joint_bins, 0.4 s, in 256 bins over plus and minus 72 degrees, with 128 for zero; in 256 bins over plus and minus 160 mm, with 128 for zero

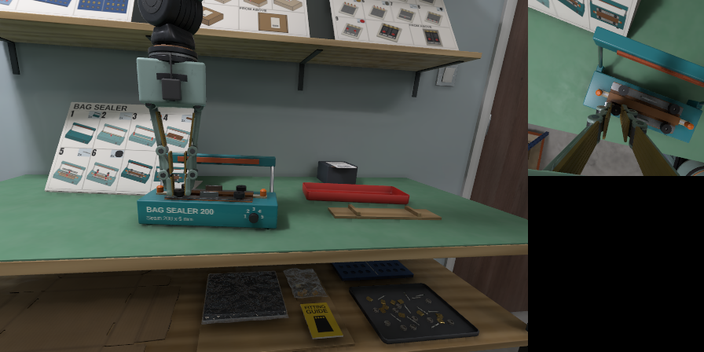R joints 35 35 104 0 41 50, 649 -434 93, 0 0 -100, -100 -9 0, 22. Torso joints 25. Base. Camera 540 101 237, -14 -96 -23, -99 13 4

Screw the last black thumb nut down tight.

128 128 128 129 127 191 17 128 128 128 128
